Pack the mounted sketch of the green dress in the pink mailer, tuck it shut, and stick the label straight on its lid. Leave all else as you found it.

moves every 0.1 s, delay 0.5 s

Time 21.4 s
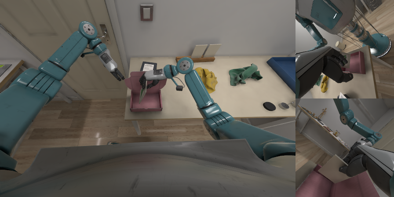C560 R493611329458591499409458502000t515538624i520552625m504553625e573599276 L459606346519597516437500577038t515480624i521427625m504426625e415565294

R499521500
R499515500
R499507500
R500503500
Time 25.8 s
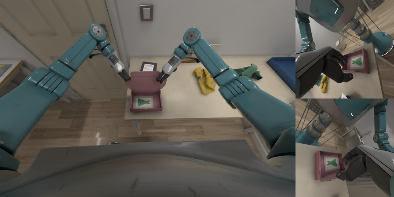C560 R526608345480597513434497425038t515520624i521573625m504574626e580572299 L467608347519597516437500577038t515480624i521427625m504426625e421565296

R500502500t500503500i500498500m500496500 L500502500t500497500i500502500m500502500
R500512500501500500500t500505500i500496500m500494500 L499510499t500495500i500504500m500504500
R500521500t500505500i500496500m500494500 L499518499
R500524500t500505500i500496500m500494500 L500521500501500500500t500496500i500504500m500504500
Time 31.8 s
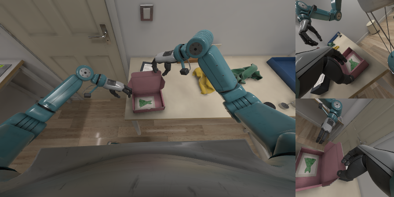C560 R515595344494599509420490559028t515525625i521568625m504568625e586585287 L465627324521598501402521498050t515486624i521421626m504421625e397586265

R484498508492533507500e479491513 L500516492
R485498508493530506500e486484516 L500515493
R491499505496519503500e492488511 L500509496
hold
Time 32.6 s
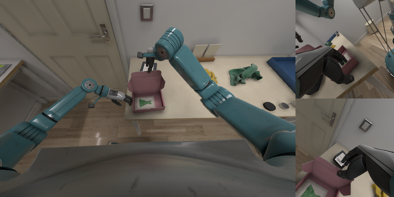C560 R501593349480598500497500600028t515525625i521568625m504568625e567584294 L465640318521598501402521498050t515486624i521421626m504421625e397590259

R500513500500490500500t500506500i500495500m500496500e514500498 L515500489499489500500
R499515500500492500500t500506500i500495500m500496500e510503496 L512500491
R497515499t500505500i500495500m500496500 L504500497500497500500
R497512500t500505500i500495500m500496500 L500501500
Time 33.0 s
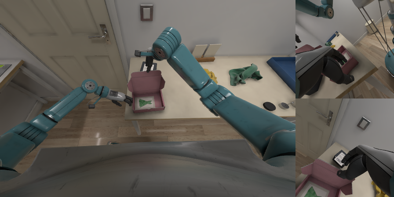C560 R501594349479598500496500600025t515527625i521566625m504567625e567584294 L466640317521598501402521496050t515486624i521421626m504421625e397590259

R498508500t500505500i500495500m500495500 L500502500
R500504500t500505500i500495500m500495500 L501503500
Rt500506500i500494500m500495500 L500505500
R500500500t500506500i500494500m500495500 L500506500
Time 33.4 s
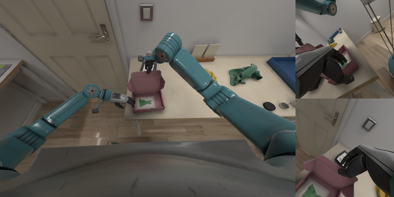C560 R501599349479598498487500599014t515533625i521561625m504562625e571584293 L470640315520598502403521487050t515486624i521421626m504421625e396591256

Rt500502499i500499499m500495500 L500506500
Rt500503499i500497499m499500500 L500506500
Rt502517493i499488495m500497497 L500505500
Rt504531486i498480491m500492495 L499505500
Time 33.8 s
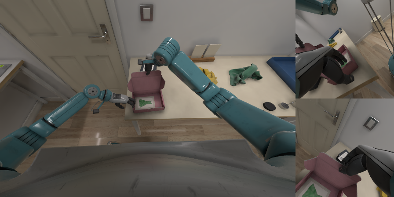C560 R500602349479598498487500599001t515539625i521555626m504556625e571585292 L470642315520598502403521487050t515486624i521421626m504421625e397592255

R500500500502500500500t505539478i497474486m501488493 L499506500m500499501
R500501499508500501500i497474486
R501502496515500502500t505537479m501489494
R501504493522500503500 L499506499
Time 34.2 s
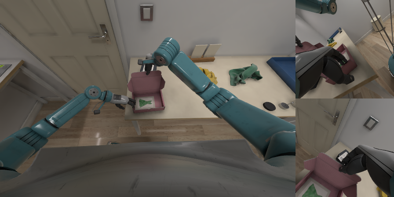C560 R500602349479598498487500599000t515540625i521553626m504554625e571585292 L470644315521598502403521487050t515486624i521421626m504421625e397592255

R501506491526500503500
R501507489528500503500
R502509489528500503500 Lm500500502
R502511487528500503500t504535481i497472485e516520462
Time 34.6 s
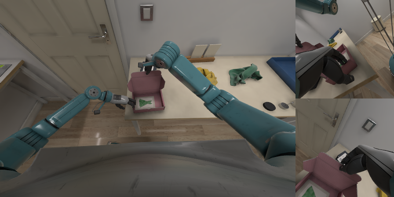C560 R500602349478597509488488599000t515542624i522553626m504554624e574588289 L470644315522598503403522487050t515486624i521421626m504420624e398593255

R502512487528500503500e512518461
R502514488527500503500e507517461
R502516490526500503500t504533481i497470484m502487493e501515465
R502518491525500502500e498512471
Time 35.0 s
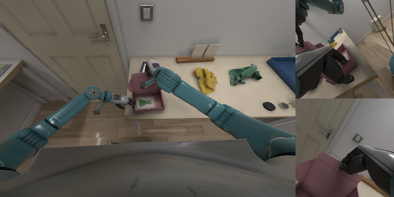C560 R501602346473585546490450586000t516543624i521554626m503554625e581597276 L470644315522598503403522487050t515486624i521421626m504420625e398593255

R501520492523500502500e496508481
R501522494520500502500e495504493
R500522497518500502500t503531482i497469483m500485492
R500522498517500501500
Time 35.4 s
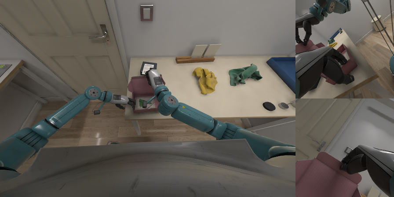C560 R501604342469558575493420559000t516544623i522555627m504555625e585604261 L470644315522597503403522487050t515486624i521421626m504420625e398593255

R500520499515500501500
R500518500512500501500 Lm499500502
R499515502509500500500
R499511502504500500500t504534481i497471485m497486493
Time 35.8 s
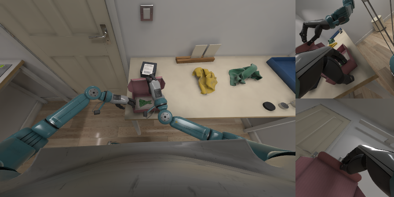C560 R502608339467530590497405531000t516545623i521555627m506556625e583606257 L470644315522597503403522487050t515486624i521421626m504420625e397593255

R499508502500500499500 Lm500500502
R500507502
hold
R500507503498500499500
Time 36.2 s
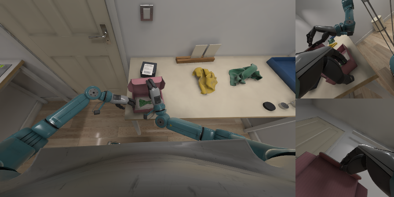C560 R502612338467510594500401510000t515542624i521554626m508555625e578606261 L470644315522597503403522487050t515486624i521421626m504421625e397593255

R500506503497500499500t504527487i498478490m500489495
R501502502491501498500t501510496i499492497m500496498
R501497502484501497500t500499500i500501500m500501500 Lm500499501
R501493503480500497500t500499500i500501500m501501500
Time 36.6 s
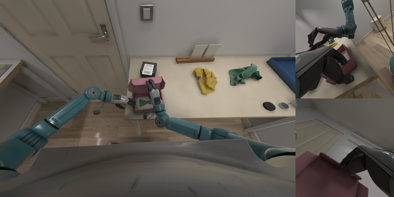C560 R501613338467508594500400508000t514542624i521554626m504555625e577606261 L470644315522597503403522487050t515486624i521421626m504421626e397593255

R501489504478500497500t500499500i500501500m500502500
R501488504477500497500t500498500i500501500m500502500
R500487505477500498500t500494500i500506499m500505500 L499506500
R500487504479500498500t501489500i500511498m500512499 L499504500
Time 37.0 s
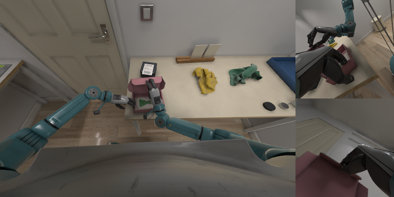C560 R502612338467518593498402518000t514541624i521555626m504556625e580606259 L470643315522597503403523487050t515486624i521421626m504421626e397593255

R501486501480500498500t501485500i500519498m500515500e502497510 L500501500
R504483495482500498500t501482500i500516499m500517500e505494516 L500493499
R506480492483498497500t500484500i500512500m500513500 L500483500
R509484495485492494500i500505500m500506500 L499470506498497501500m500500499
